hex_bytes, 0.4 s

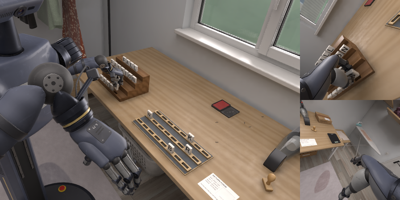R -52 421 328, 0 100 0, 93 0 -36, 96, tips 15 -12 123, 21 106 124, 4 106 125, -13 107 122, -28 104 102. L -149 784 1256, -9 98 16, -80 2 -59, 7, tips 15 -35 124, 24 -57 126, 6 -58 125, -10 -42 56, -22 -41 51. Base. Camera 1646, 4 58 82, 100 -8 0

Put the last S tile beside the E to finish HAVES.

80080080080080080000080080080080080080080080080080080080080080080073F7FB8F67FB7F7801FFF800800800800800800800800800800800800800800800800800800
